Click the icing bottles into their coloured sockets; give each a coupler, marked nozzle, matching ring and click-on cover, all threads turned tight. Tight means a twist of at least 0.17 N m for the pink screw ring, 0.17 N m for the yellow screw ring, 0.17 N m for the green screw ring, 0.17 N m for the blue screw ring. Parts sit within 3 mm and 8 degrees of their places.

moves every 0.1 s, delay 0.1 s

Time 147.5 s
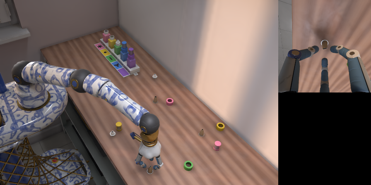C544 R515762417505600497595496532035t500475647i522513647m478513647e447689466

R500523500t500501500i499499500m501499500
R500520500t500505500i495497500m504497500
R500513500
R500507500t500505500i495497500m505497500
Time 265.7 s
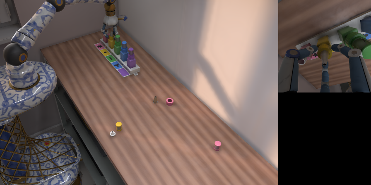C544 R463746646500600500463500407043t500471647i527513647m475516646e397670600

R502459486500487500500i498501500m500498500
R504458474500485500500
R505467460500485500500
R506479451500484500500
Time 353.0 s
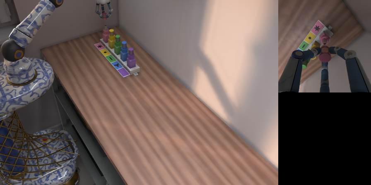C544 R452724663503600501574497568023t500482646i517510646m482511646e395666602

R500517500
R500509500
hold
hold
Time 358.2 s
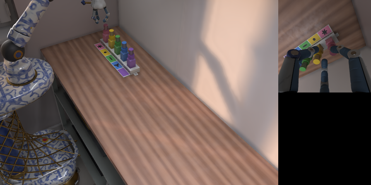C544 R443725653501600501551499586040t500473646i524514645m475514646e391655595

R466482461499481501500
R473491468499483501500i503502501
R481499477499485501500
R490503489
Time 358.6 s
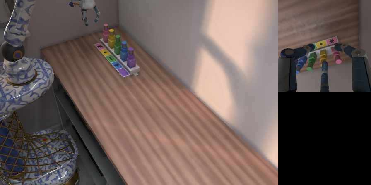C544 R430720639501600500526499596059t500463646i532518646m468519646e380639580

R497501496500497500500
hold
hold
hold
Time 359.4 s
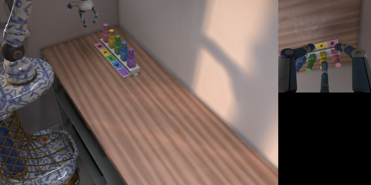C544 R429720637500600500521500598059t500462646i533519647m468519646e378637578

hold
hold
hold
hold
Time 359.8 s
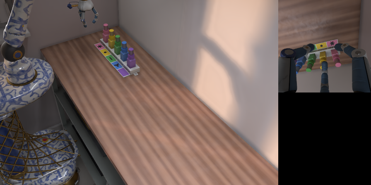C544 R429720637500600500521500598059t500462646i533519647m468519646e378637578

done
